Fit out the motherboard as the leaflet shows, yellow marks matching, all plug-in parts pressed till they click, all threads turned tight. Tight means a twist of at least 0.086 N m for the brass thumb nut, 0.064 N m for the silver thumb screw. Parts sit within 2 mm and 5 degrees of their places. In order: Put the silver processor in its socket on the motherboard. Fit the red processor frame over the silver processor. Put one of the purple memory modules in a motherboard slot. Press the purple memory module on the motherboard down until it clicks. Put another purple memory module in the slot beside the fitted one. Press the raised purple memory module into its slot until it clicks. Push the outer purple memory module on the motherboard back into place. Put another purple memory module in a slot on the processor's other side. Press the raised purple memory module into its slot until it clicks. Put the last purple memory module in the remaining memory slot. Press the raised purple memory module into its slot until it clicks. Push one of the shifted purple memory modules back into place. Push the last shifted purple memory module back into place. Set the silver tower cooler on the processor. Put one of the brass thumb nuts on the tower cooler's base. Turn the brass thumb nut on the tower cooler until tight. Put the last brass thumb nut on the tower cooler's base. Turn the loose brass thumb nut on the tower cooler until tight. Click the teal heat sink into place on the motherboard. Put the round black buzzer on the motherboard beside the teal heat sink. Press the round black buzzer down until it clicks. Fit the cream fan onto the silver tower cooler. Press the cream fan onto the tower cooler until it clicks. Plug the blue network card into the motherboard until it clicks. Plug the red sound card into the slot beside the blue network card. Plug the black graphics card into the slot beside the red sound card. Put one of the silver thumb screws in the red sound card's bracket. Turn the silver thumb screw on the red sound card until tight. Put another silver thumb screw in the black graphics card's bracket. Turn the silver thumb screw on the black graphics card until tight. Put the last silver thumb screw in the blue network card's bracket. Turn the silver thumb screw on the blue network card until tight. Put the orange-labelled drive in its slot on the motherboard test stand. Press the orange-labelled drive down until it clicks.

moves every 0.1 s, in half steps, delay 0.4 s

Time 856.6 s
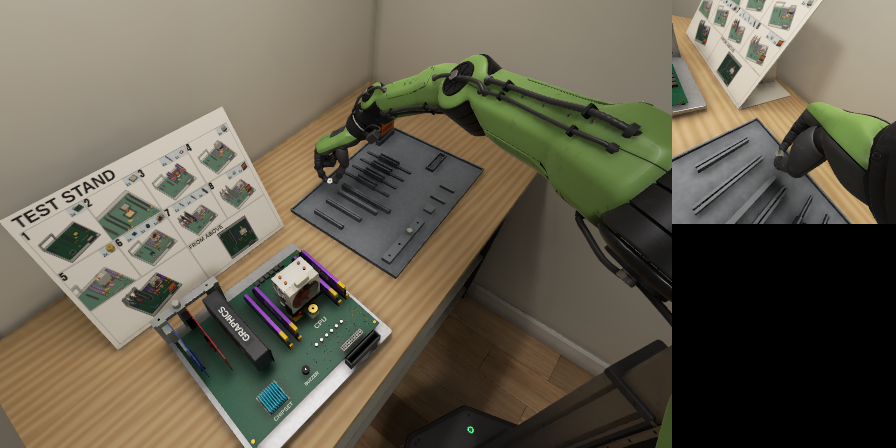C551 R492669424497599485403501522001t516535623i516559625m507545564r490543556e549583376

R465500528532518506500
R471500519532518502500
R475500511530516499500
R480500503528516499500
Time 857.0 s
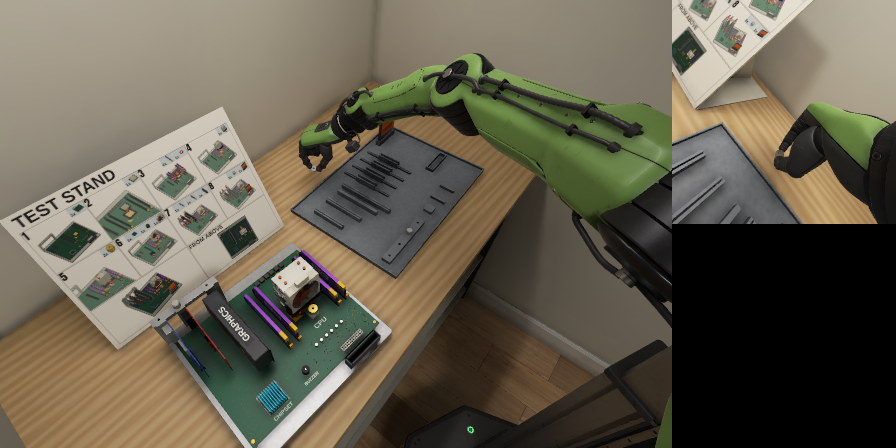C551 R482668434492599509406489532001t516535623i516559625m507545563r490543556e546582376

R484500497528514497500
R491500488526512493500
R499500480524512493500
R507500474524512491500
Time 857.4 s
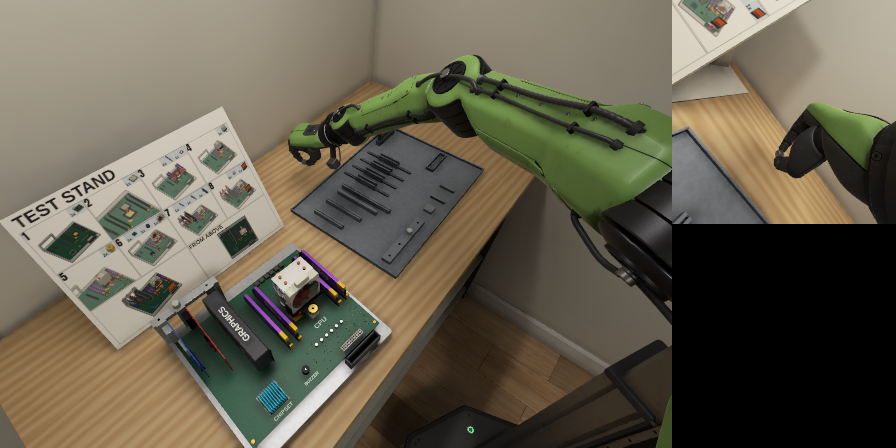C551 R476668438493595532411480540001t516535623i516559625m507545563r490543556e544583375

R514502469525510489500
R520502461523508487500
R526504455523506485500
R537504448521506483500
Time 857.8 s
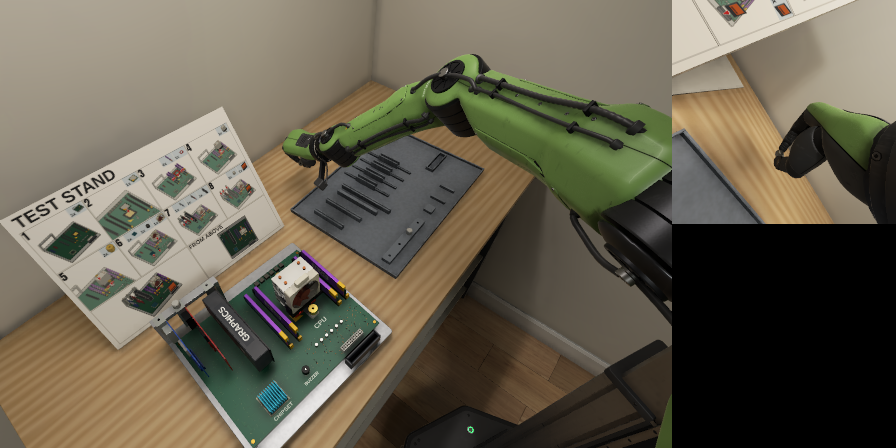C551 R475668436501587549414476544001t516535623i516559625m507545563r490543556e544582375

R545506442519504481500
R549508438517502479500
R553510438513500479500
R555510439509498480500
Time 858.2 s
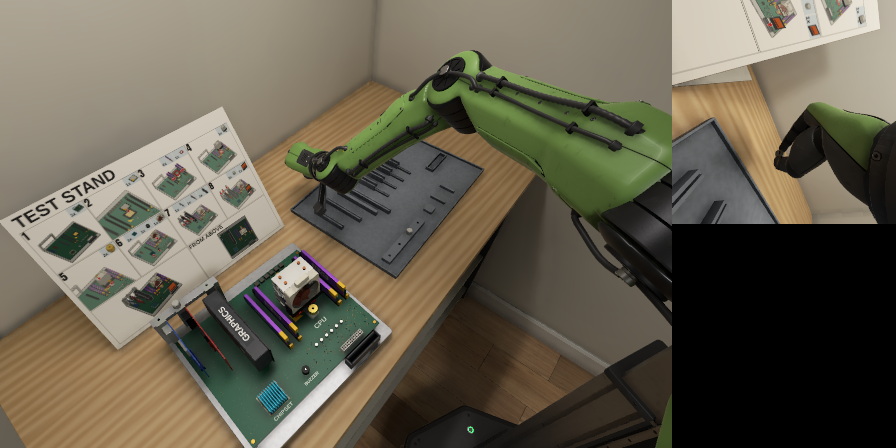C551 R480668428512577563414477545001t516535623i516559625m507545563r490543556e544581376

R557508439505496482500
R557508441503498484500
R557508443501500484500
R559510443501502486500
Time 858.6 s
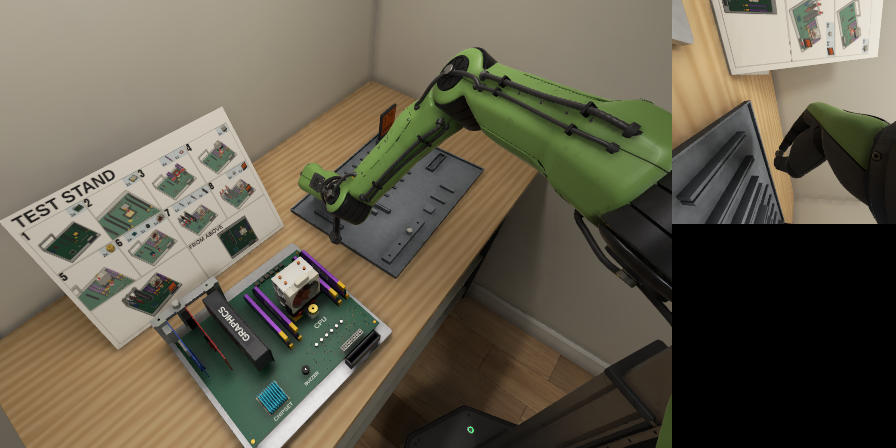C551 R489668417522568570412483544001t516535623i516559625m507545563r490543556e546581376

R561508443498504490500
R559506443498510492500
R557506445498516494500
R548514452498524498500
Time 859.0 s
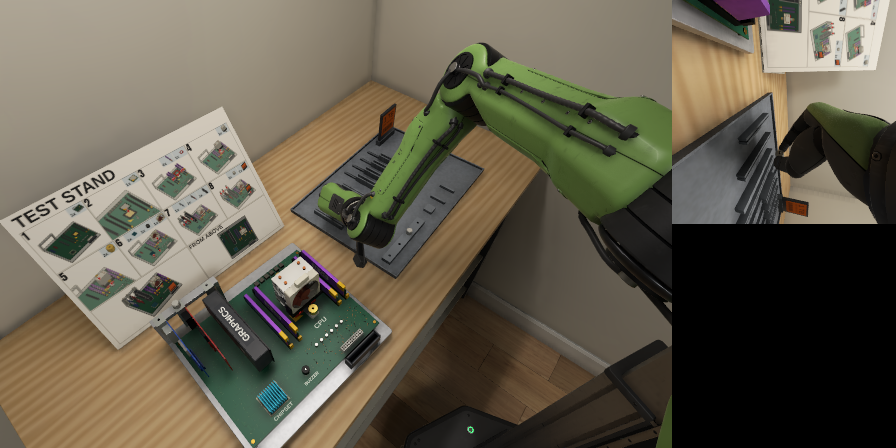C551 R503670402529562573409494541001t516535623i516559625m507545563r490543556e549579377

R538520462498528500500
R519516475498518500500
R506506490
R500502498500502498500
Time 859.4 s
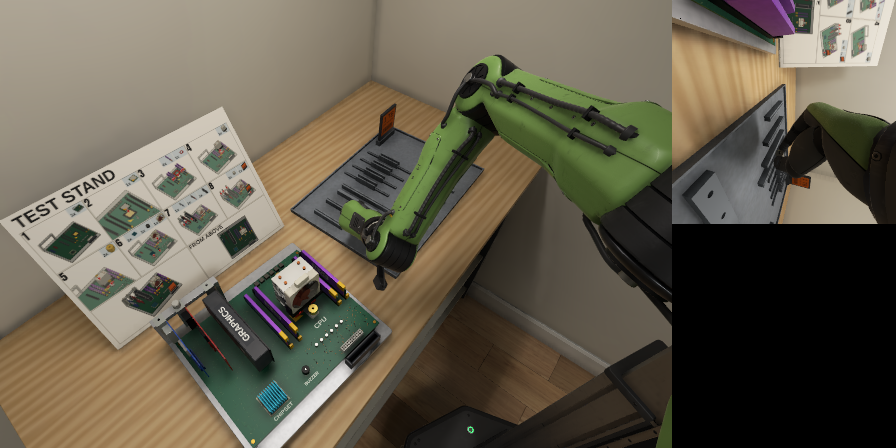C551 R516671391538562569413499549001t516535623i516559625m507545563r490543556e555583377

hold
R500500500
hold
hold
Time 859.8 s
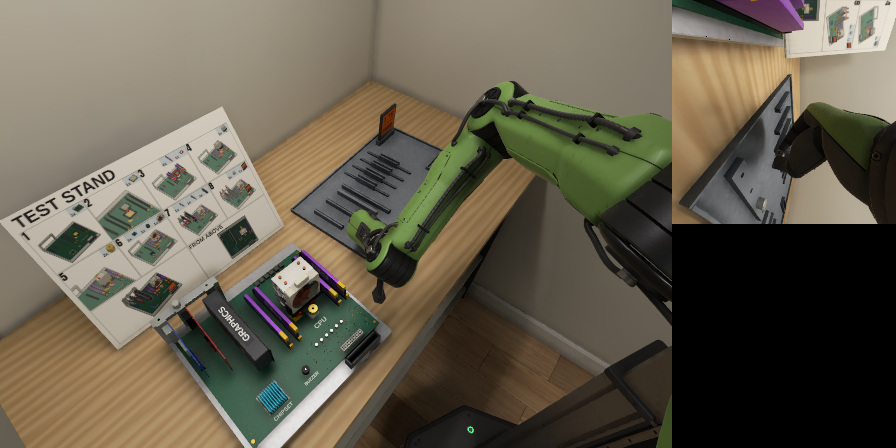C551 R520673386546562564419500558001t516535623i516559625m507545563r490543556e562592374

R500498502
hold
R500498500500500502500
hold
hold
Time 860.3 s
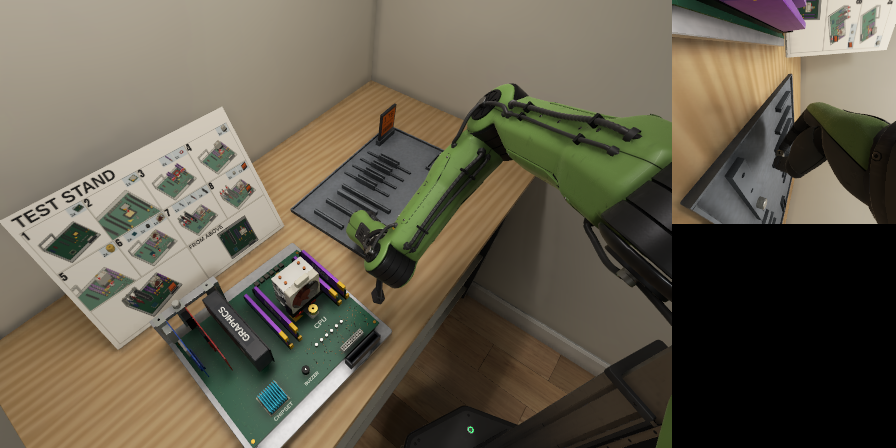C551 R520674386546562563419500559001t516535623i516559625m507545563r490543556e562593374

hold
R500500500
R500502500
hold
R500504500e500506500
R500506500e498508500
R500508500e500508500
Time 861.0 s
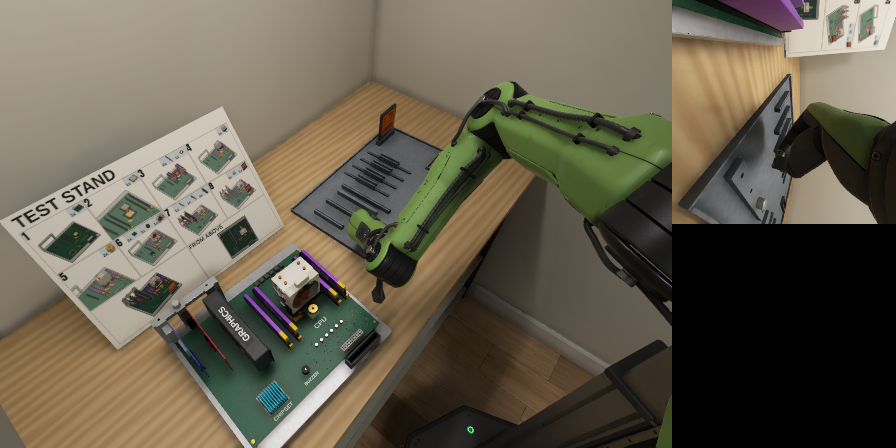C551 R520673386546562563419499559001t516535623i516559625m507545563r490543556e562592374

R500506500e498508500
R500508500t501505499i500493498e500508500
R500508498e500510500
R500510498e500512500
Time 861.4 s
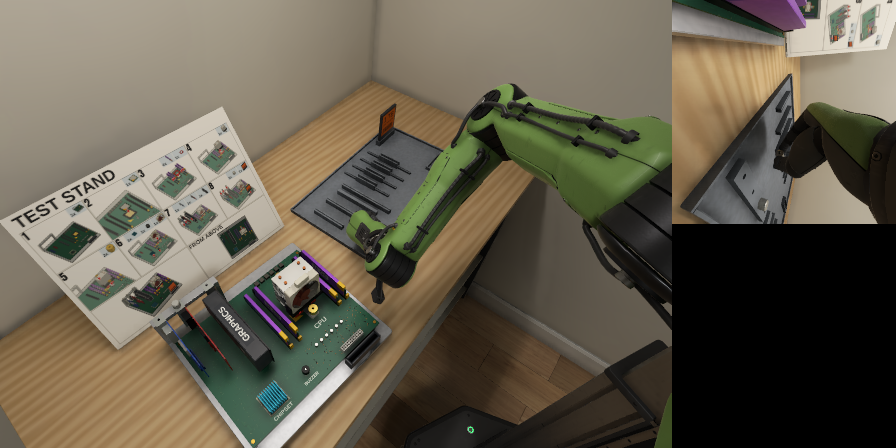C551 R520674387546562563419499559001t516535623i516559625m507545563r490543556e562593374

R500510500e500510500
R500510500e500510500
R500508500e500510500
R500508498e500508500
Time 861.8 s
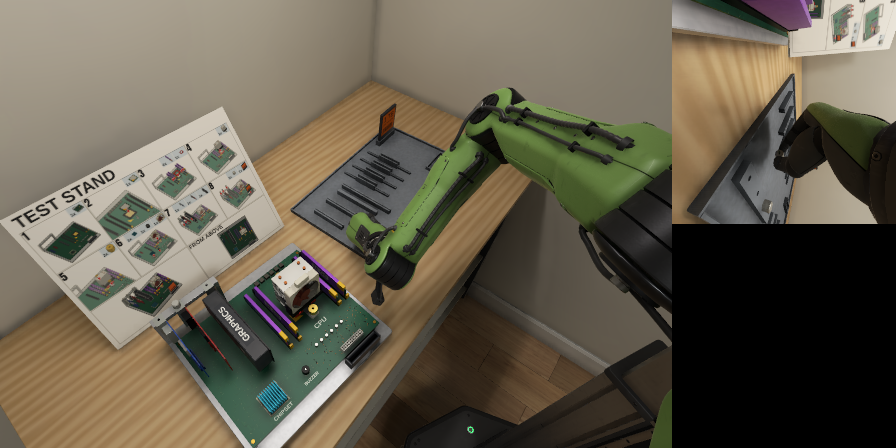C551 R520676387546562563419499559002t516535624i516559625m507545563r490543556e562595374

R500506498e500508500
R500506500e500506500
R500504500e500504500
R500504500e500504500
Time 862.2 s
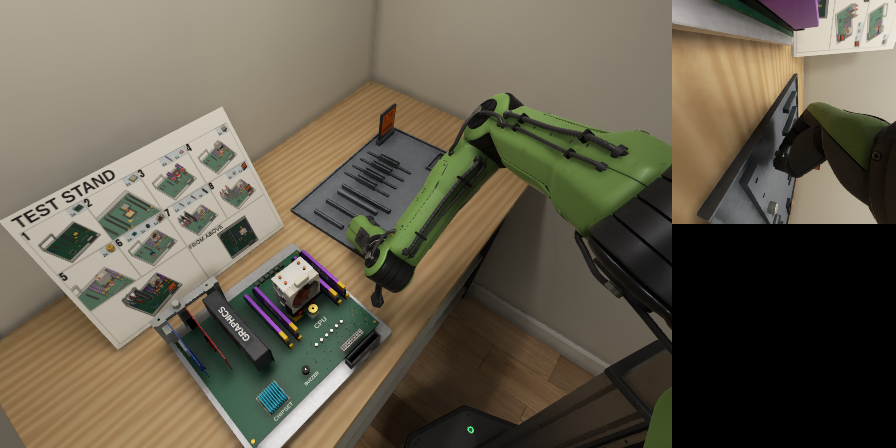C551 R520678387546562563419499559002t516535624i516558625m507545563r490543556e562597374

hold
hold
hold
Rt500504499i500497499
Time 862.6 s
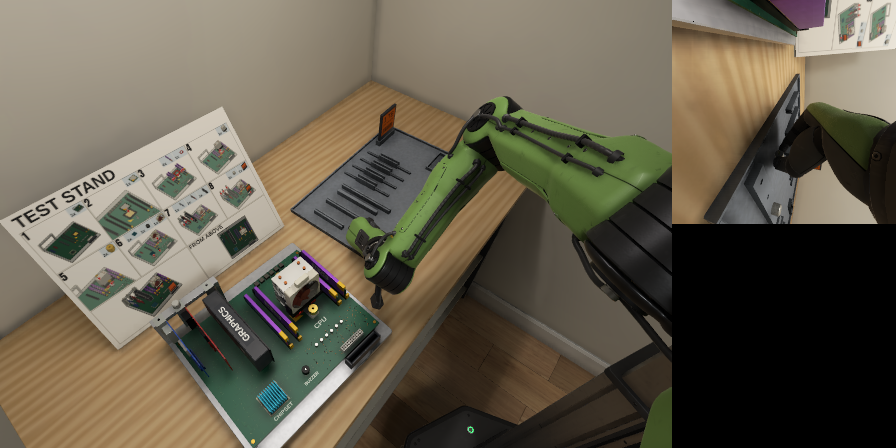C551 R520679387546562563419499559002t516535624i516558625m507545563r490543556e562598374

Rt500501500i500499500
Rt500499500i500501500
Rt500497500i500503500
Rt500497500
hold
Rt500497500i500502500m500499505r500498504
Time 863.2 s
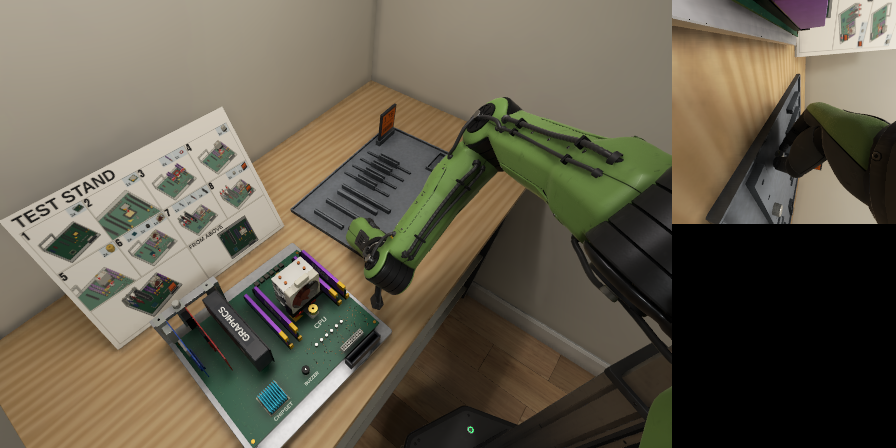C551 R520680386546562563419499559003t516534624i516559625m507545563r490543556e562599374

Ri499502500m500499504r500499505
Rt499498500i499502500m499499507r500499505
Rr500499506
Ri500501500m500500503
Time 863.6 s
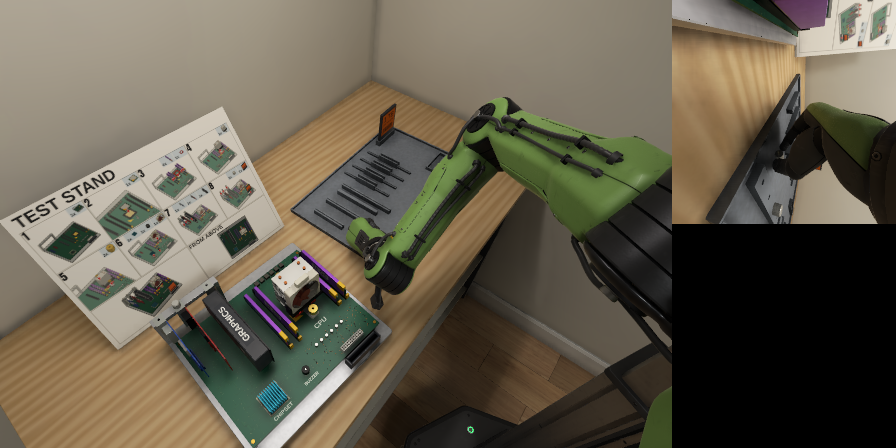C551 R520680386546562563419499559007t516531624i516562625m507544563r490543556e562599374

Rm500500502r500499504
Rm500500502
Rm500500502
Rm500500502
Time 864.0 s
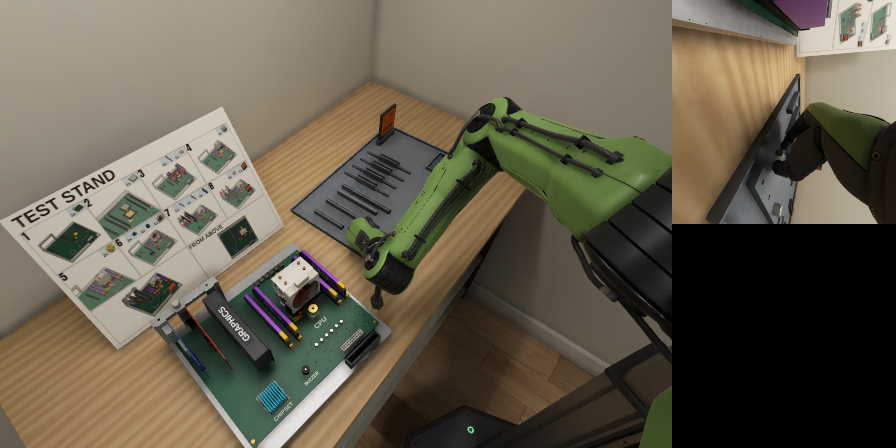C551 R520680386546562563419499559010t515529624i515565625m506543570r490541563e562599374

Rm500500502
Rm500501502
hold
R502500498
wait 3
R500498500
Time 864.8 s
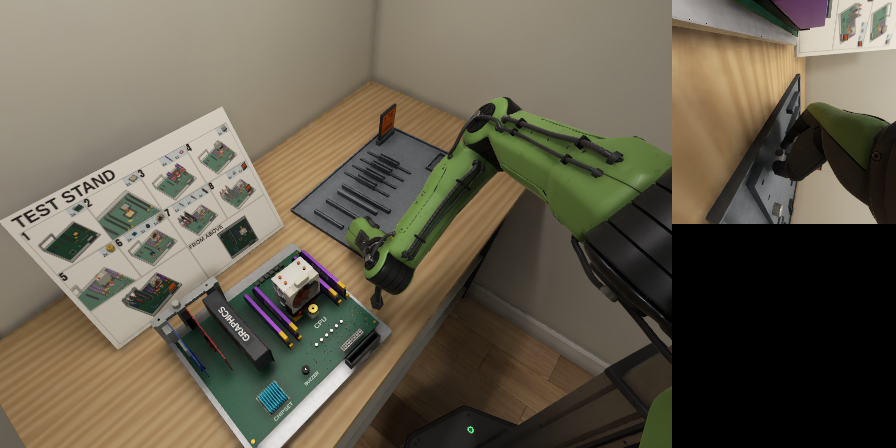C551 R520680387546562563419499559011t515529624i515565625m507543574r490540566e562599374

R500490500e500490500
R498476500e500476500
R500462500e500464500
R500450500e498454502
R500442500e496446504
R500444500e496448502
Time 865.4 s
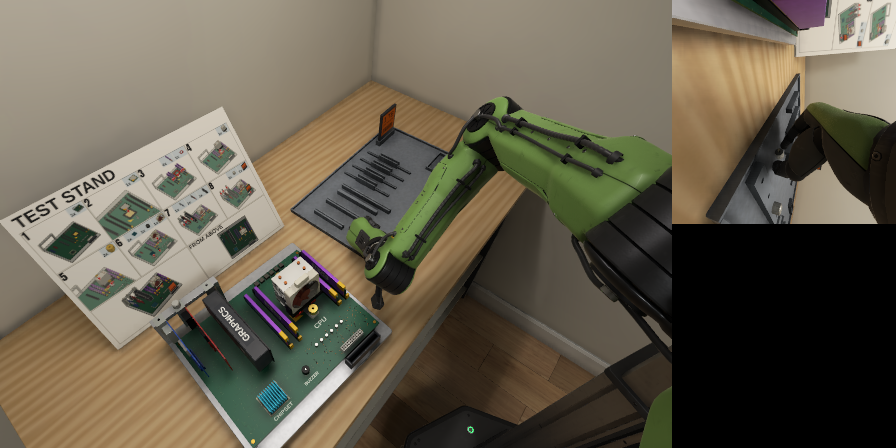C551 R520679386546562563419499559011t515529624i515565625m507543574r490540566e562598374

R500448500e498452502
R500452502e500454500
R500452502e500454500
R502450500e500454500
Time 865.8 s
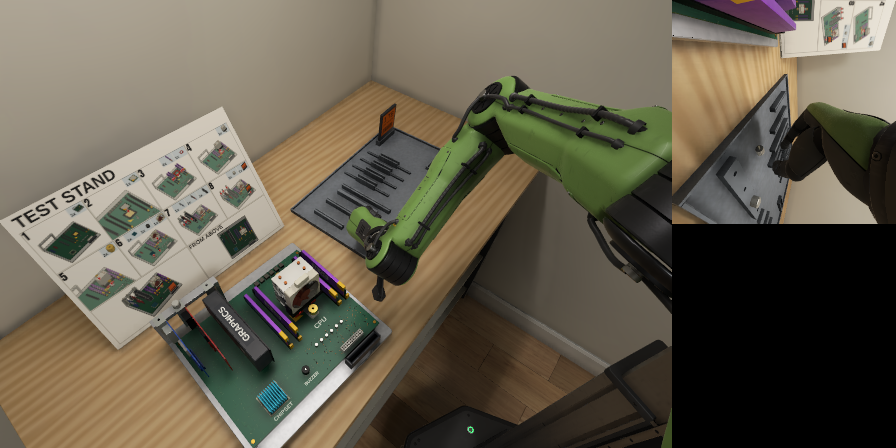C551 R520669386545562564419499559011t515529624i515565625m507543574r490540566e561589375

R502450500e500454500
R500452502e500454500
R500454502e500456500
R500454500e500456500
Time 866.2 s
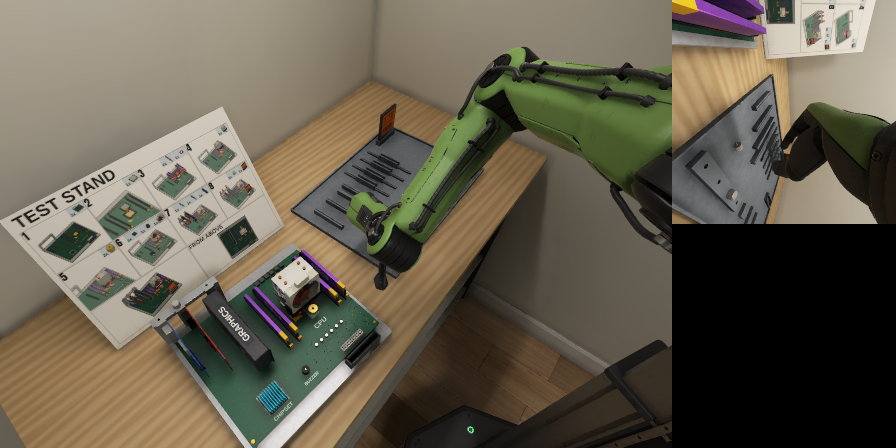C551 R520659386545562564419498558011t515529624i515565625m507543574r490540566e561578375

R500456500e502458498
R500466500e504464496
R500480500e502480498
hold
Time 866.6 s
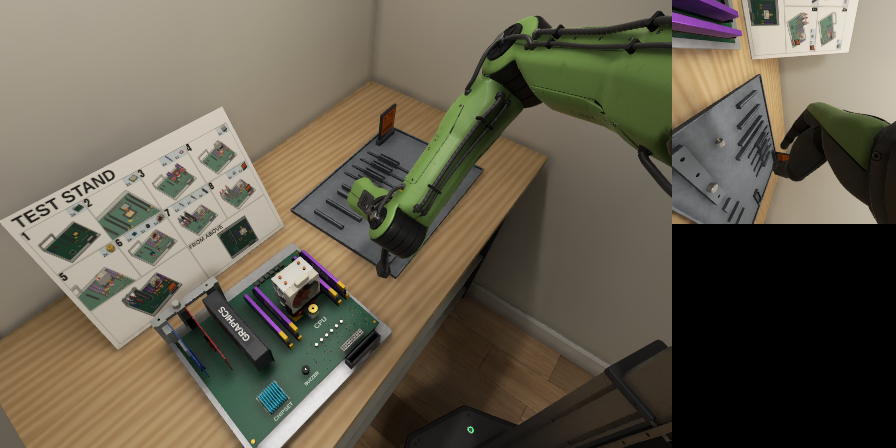C551 R520649386545562564419499559011t515529624i515565625m507543574r490540566e561568375

hold
R475502525498486500500
R449504552496472500500
R437506563496470502500
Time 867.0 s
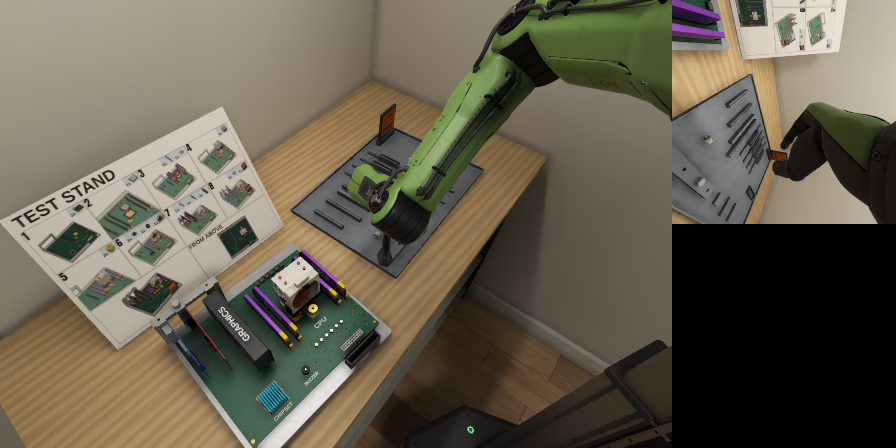C551 R520642386546562563419499559011t515529624i515565625m507543574r490540566e562561374

R433506565494476506500
R431506565491484512500
R433506567491492514500
R437508563487496515500
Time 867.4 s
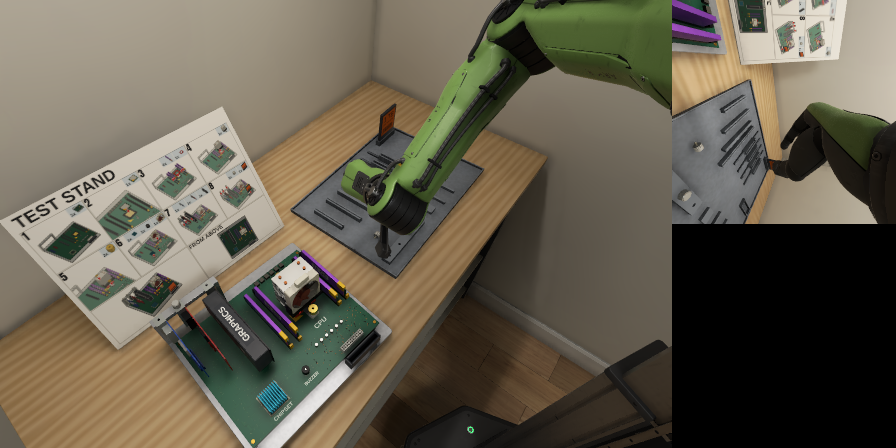C551 R515642392540563567414500551011t515529624i515565625m507543574r490540566e558556376

R447510560483496517500
R460512550479494515500
R470512539477492511500
R481514527478492509500
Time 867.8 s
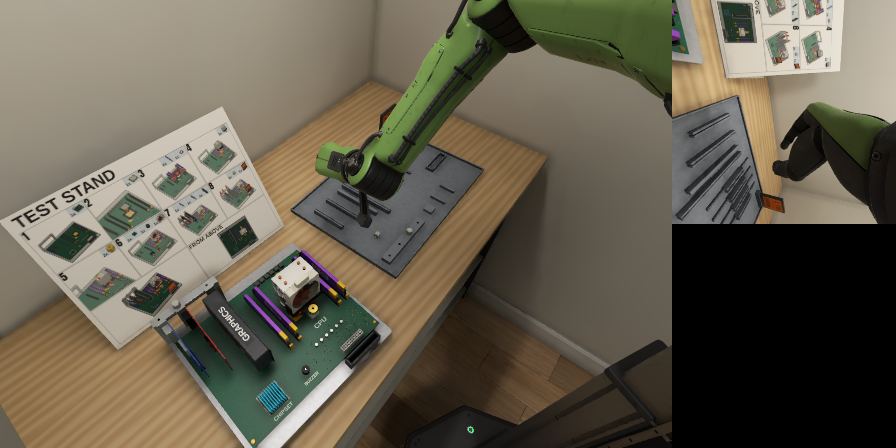C551 R501644404528568568408498540011t515529624i515565625m507543574r490540566e551551377

R487514521476490507500
R495516512474488505500
R502516504472488503500
R510518496470488503500
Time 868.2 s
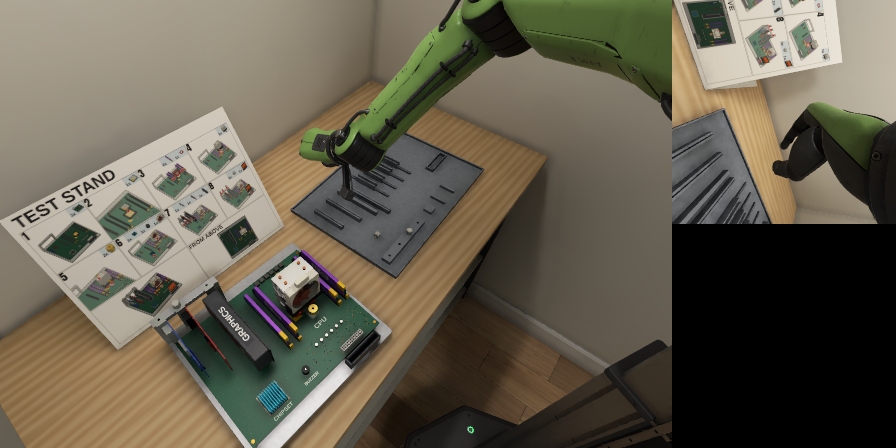C551 R491648416519578559408493538011t515529624i515565625m507543574r490540566e550552376

R516520493468488500500
R522520491468492502500
R524518491466498506500
R526518491466502508500
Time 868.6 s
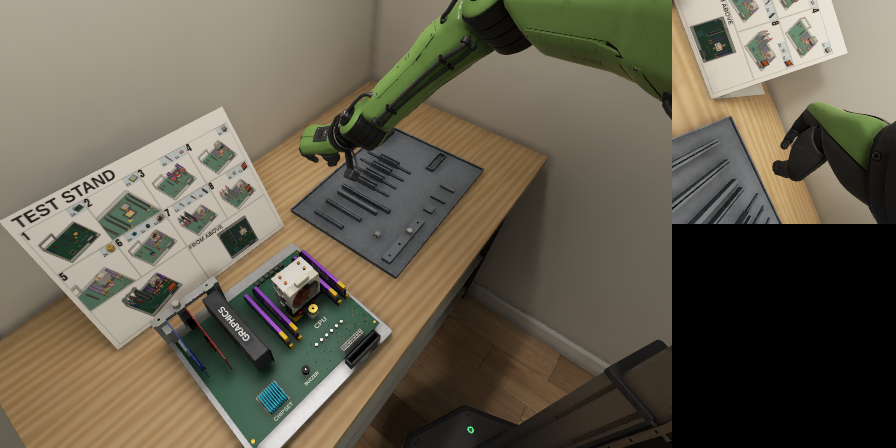C551 R489652419511590542405497531011t515529624i515565625m507543574r490540566e550551377

R526518491467504510500
R529520489467506512500
R531518487467508512500
R531518485467510512500
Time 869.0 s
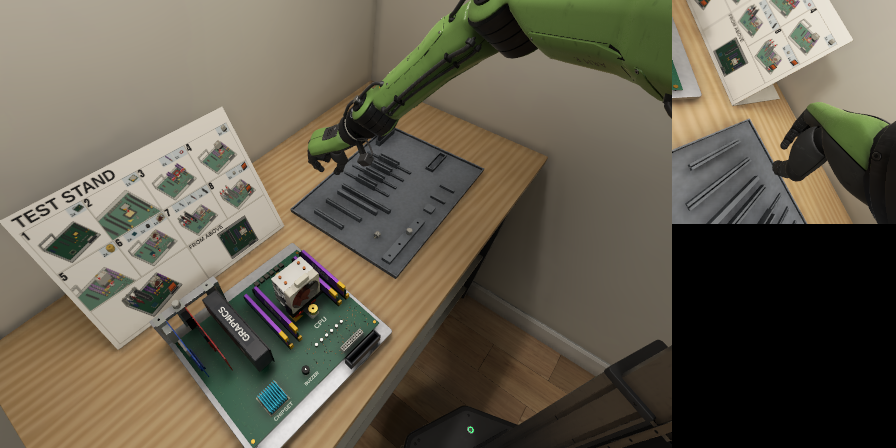C551 R493657416507598520403501525011t515529624i515565625m507543574r490540566e553553377

R533520484469510515500
R535524478469510515500
R537524474469512515500
R540526468469512513500
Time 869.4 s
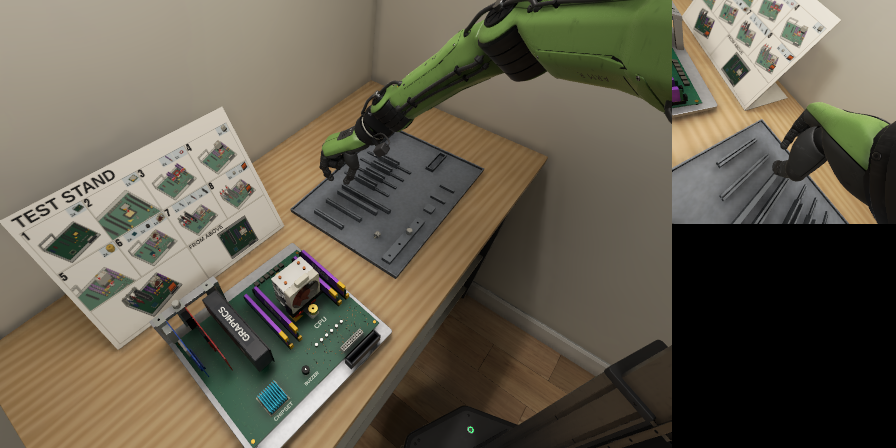C551 R498660414500600499404500528011t515529624i515565625m507543574r490540566e557560374

R542530462471512513500
R544532456471514513500
R549532448469514513500
R551534440469514513500
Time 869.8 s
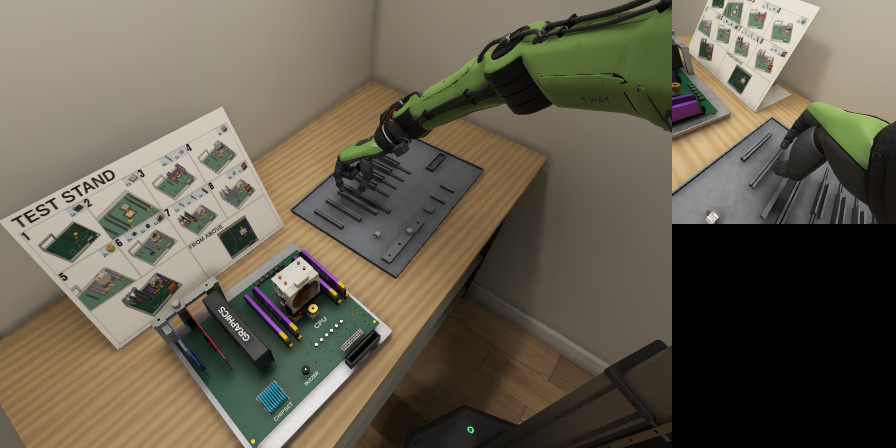C551 R506665408487596474407498537011t515529624i515565625m507543574r490540566e561570369

R547532436471514511500
R528520455482508507500
R511506483
hold
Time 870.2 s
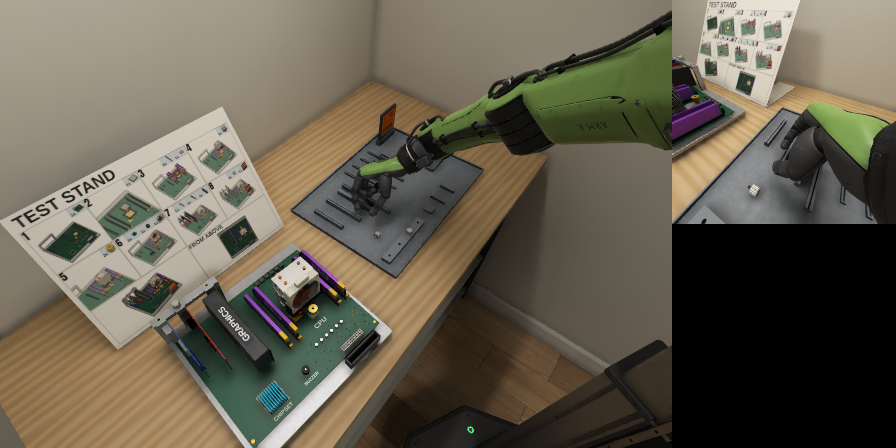C551 R515672398475586456411498546011t515529624i515565625m507543574r490540566e562582361

hold
hold
hold
R500502500
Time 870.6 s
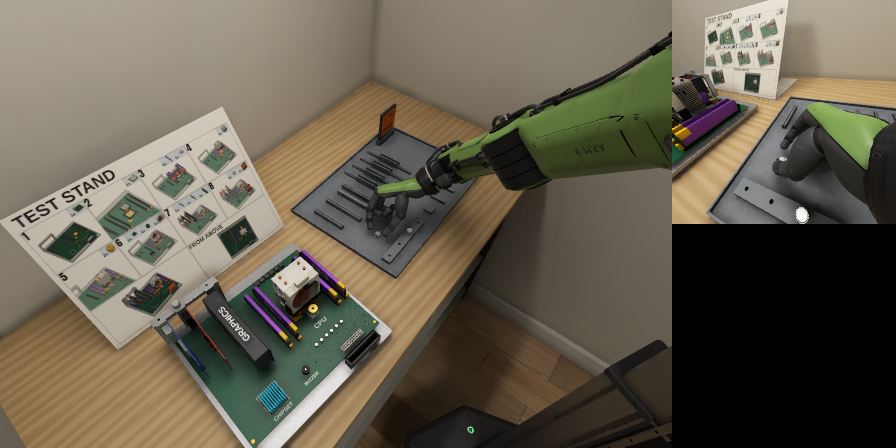C551 R521676389467578446415500552011t515529624i515565625m507543574r490540566e561589354

R500504500
R500506500
R500506500
R500508500e500510500
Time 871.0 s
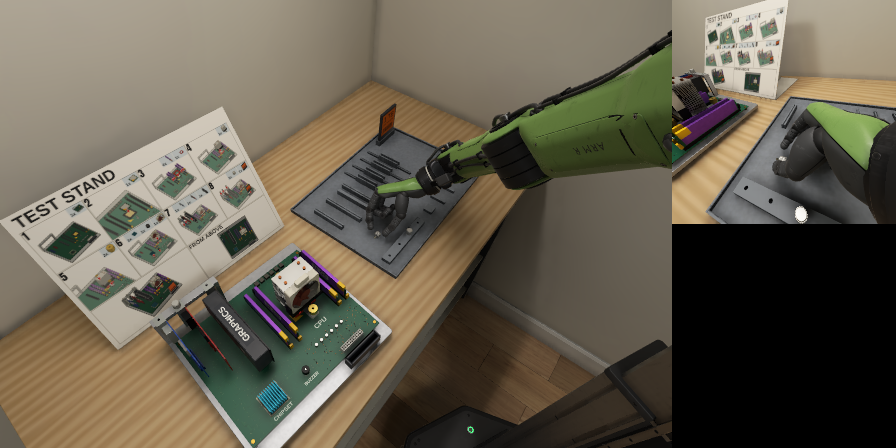C551 R521676389467578446415500552011t515529624i515565625m507543574r490540566e562589354

R500510500e498510500
R500510500e498512500
R500508500e500508500
R500508500e500508500
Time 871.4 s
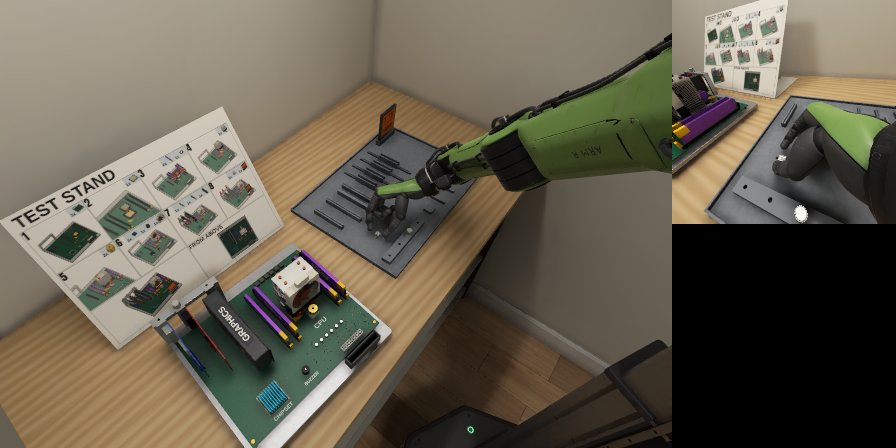C551 R521677389468578446415500552011t515529624i515565625m507543574r490540566e562590354

R500506500
R500504500
R500504500
hold
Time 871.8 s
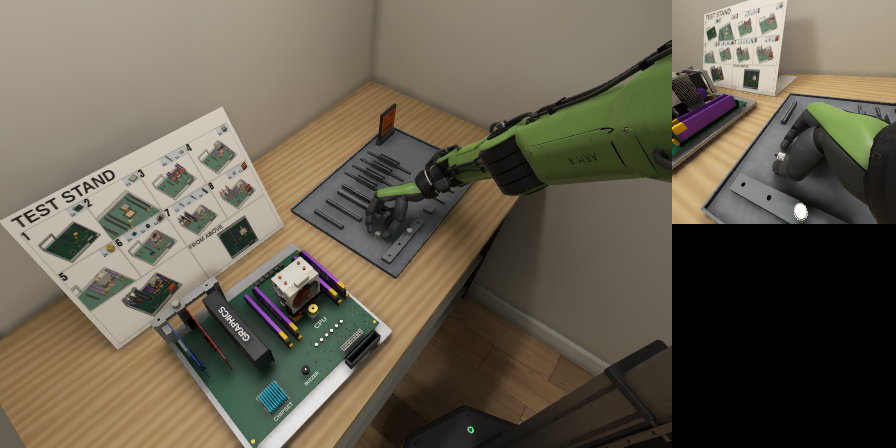C551 R521679389467578446415500552011t515529624i515565625m507543574r490540566e561592354

Rt499499501
R500500500t499502500i500499500
Rt500507499i501494499m500500497r500500498
Rt500508498i501492499r500500497
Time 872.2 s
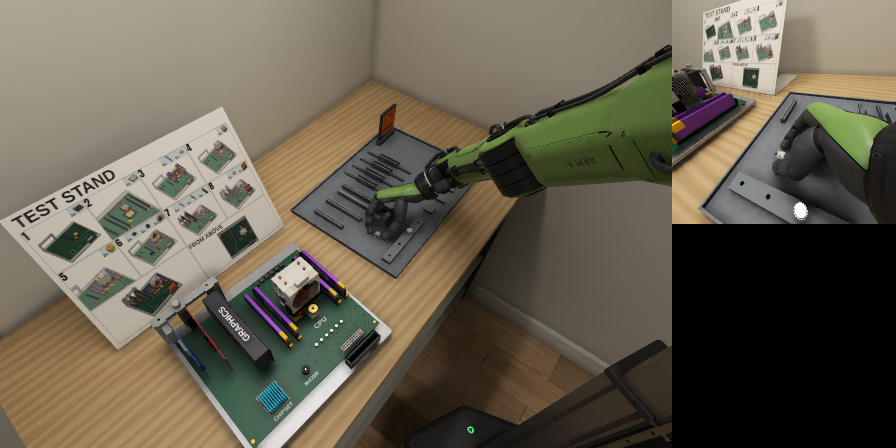C551 R521680389468578446415500552010t516529624i515565625m507543574r490540566e562593355

Rm500500497r500500497
Rt499505499i500495499m500500497r500500497
Rt500502499i500498499m500500499r500500499
Rt500499500i500501500m500500501r500500501
